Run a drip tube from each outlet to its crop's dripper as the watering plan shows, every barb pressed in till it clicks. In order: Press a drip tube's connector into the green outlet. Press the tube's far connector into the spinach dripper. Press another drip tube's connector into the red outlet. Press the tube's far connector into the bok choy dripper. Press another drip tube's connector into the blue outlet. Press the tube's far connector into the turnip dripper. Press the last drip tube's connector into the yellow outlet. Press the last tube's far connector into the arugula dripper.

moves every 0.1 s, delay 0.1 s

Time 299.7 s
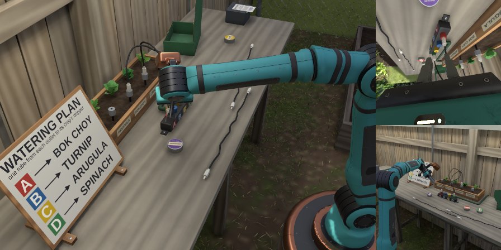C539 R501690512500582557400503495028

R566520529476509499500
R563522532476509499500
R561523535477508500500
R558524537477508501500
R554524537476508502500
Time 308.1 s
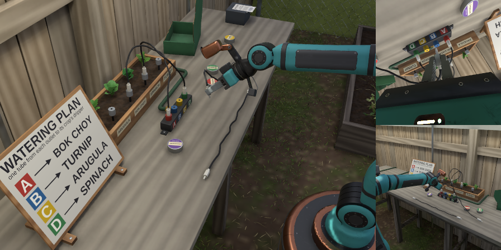C539 R514693532423563511470480407013

R445520516513484513500
R451520515512484513500
R457519513512485513500
R463517511511485513500
R469516509510487512500
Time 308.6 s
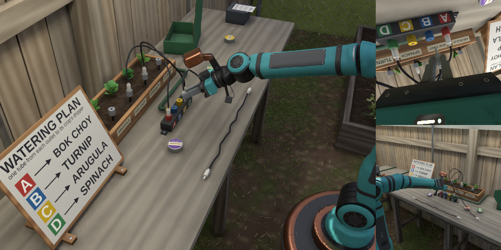C539 R496701537413550504491492401013

R476514508509488510500
R484510506506492507500
hold
hold
hold
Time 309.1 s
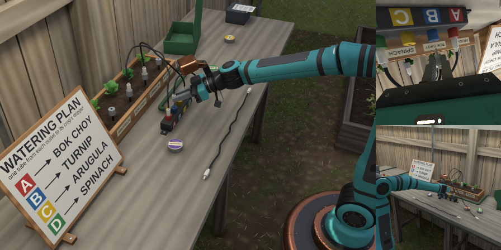C539 R490705539409541498502500400013

hold
hold
hold
hold
hold
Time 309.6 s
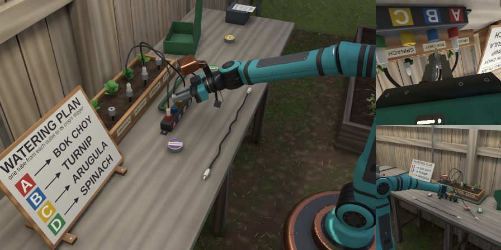C539 R490705539409542498502500400013

hold
R501505500
R502510500
R502513500
R501512500
